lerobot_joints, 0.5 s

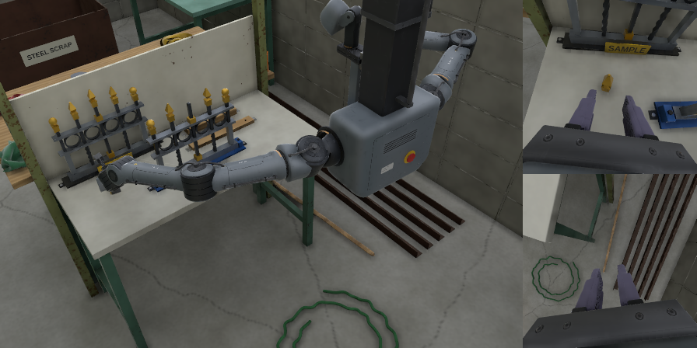R joints 124 70 -115 117 -76 9 -75, 460 -348 134, 22 14 -97, 54 -84 0, 27. L joints 116 81 -131 57 -32 30 -102, 555 746 109, 73 -8 -67, -11 -99 0, 45. Torso joints 229. Base. Camera -856 937 1260, 65 -38 -66, -54 -84 -5
{"right_j1.pos": 123.7, "right_j2.pos": 70.0, "right_j3.pos": -115.5, "right_j4.pos": 116.9, "right_j5.pos": -76.1, "right_j6.pos": 9.2, "right_j7.pos": -75.3, "right_grip.pos": 28, "left_j1.pos": 115.9, "left_j2.pos": 81.0, "left_j3.pos": -130.8, "left_j4.pos": 57.0, "left_j5.pos": -32.0, "left_j6.pos": 30.2, "left_j7.pos": -102.5, "left_grip.pos": 47, "t1.pos": 228.7, "forward.pos": 0.0, "left.pos": 0.0, "turn_left.pos": 0.0}

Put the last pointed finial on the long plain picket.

{"right_j1.pos": 123.7, "right_j2.pos": 70.0, "right_j3.pos": -115.5, "right_j4.pos": 116.9, "right_j5.pos": -76.1, "right_j6.pos": 9.2, "right_j7.pos": -75.4, "right_grip.pos": 28, "left_j1.pos": 99.8, "left_j2.pos": 76.7, "left_j3.pos": -120.1, "left_j4.pos": 50.8, "left_j5.pos": -26.3, "left_j6.pos": 32.2, "left_j7.pos": -99.8, "left_grip.pos": 47, "t1.pos": 228.5, "forward.pos": 0.0, "left.pos": -0.1, "turn_left.pos": 0.0}
